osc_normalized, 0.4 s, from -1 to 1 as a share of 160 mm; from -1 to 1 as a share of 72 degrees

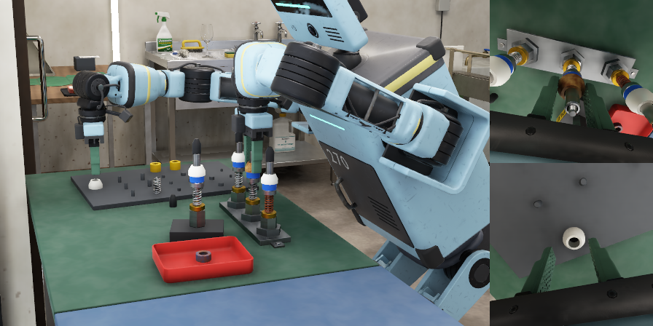R 642 -355 65, 0 0 -100, 12 99 0, 46. L 349 -2 135, 0 1 -100, 1 100 1, 34. Base. Camera 882 1385 531, -34 -91 -25, -94 35 1

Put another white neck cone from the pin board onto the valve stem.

[0.007, 0.002, -0.024, 0.000, 0.000, 0.000, 0.17, 0.000, 0.000, 0.044, 0.000, 0.000, 0.000, 0.99, 0.000, 0.000, 0.000]
